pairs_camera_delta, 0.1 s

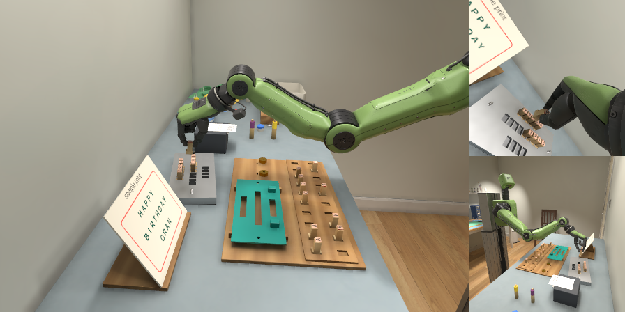R -121 -37 896, -18 71 68, -98 -9 -16, 1, tips 15 34 125, 16 57 126, 7 45 63, -10 42 56. Base. Camera 482, 3 -91 -42

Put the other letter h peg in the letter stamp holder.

position x=+2 y=+10 z=+19 rotation rx=+0.4 ry=+1.0 rz=+0.8 grip=-1 thumb thumb_x=+2 thumb_y=+16 thumb_z=-5 index index_x=+3 index_y=-15 index_z=-5 middle middle_x=+0 middle_y=+0 middle_z=+0 ring ring_x=+0 ring_y=+0 ring_z=+0 | base forward=+0 left=+0 turn_left=+0.0
